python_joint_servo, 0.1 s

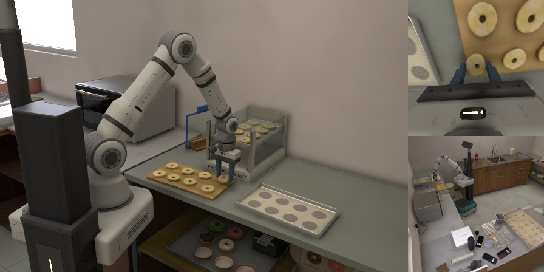R joints 33 37 112 0 31 -18, 473 -268 43, -1 1 -100, 27 96 1, 47. Torso joints 509. Base. Camera -822 -640 719, 88 31 -35, 34 -94 2
arm.servo_j([0.579, 0.649, 1.953, 0.007, 0.549, -0.315])
arm.gripper.move(0.047)
torso.move(0.509)
base.move(0.000, 0.000, 0.000)

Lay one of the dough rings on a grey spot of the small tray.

arm.servo_j([0.639, 0.606, 1.929, 0.006, 0.615, -0.277])
arm.gripper.move(0.045)
